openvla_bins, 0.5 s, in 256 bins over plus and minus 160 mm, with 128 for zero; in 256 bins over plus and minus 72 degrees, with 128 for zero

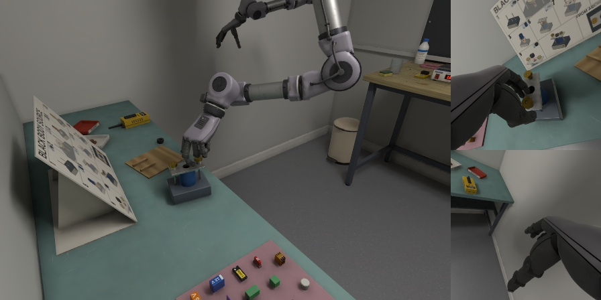R 18 -563 1484, 2 86 51, -97 -11 23, 96, tips 15 -12 123, 26 105 124, 5 106 125, -16 106 122, -40 102 103. L -84 23 836, 2 86 51, 71 -37 60, 38, tips 15 -20 124, 23 -73 125, 5 -73 126, -11 -40 66, -27 -38 59. Base. Camera 564, -2 -86 -51

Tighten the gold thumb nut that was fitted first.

128 128 128 128 128 128 255 128 128 128 128 128 128 128 128 128 128 128 128 128 128 128 128 128 128 128 128 128 74 128 124 127 128 131 127 128 133 128 128 128 128 128 128 128 128 128 128
